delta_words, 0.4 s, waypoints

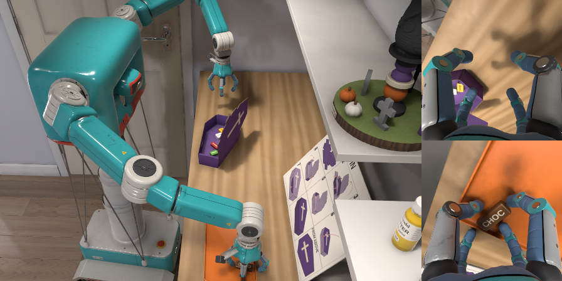R 103 980 571, 0 100 0, 23 0 97, 35, tips 0 -24 124, 35 0 123, 0 25 123, -45 0 123. L 55 879 1332, 1 100 0, 12 0 99, 70, tips 0 42 123, 41 0 124, 0 -42 123, -42 0 123. Base. Camera 998, 0 66 75, 100 -1 0

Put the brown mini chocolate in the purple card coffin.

R right 0 close 9t500505502i500500500m500497501r500500499 L right 0 open 1i500500500m500500500r500500500 B500500500
